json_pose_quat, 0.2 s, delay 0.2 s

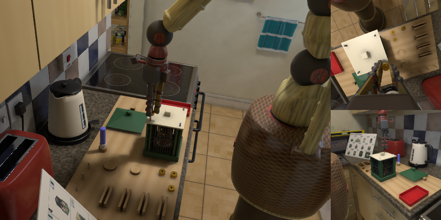R 495 217 1136, 1 0 -100, 2 100 0, 22. Camera 115 1074 1738, 30 -79 -54, -90 -42 11
{"arm": {"position": [0.495, 0.217, 1.136], "rotation": [0.005, 0.009, 1.000, 0.002], "gripper": 0.022}}

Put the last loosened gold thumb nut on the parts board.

{"arm": {"position": [0.470, 0.270, 1.146], "rotation": [-0.001, 0.384, 0.923, 0.003], "gripper": 0.012}}
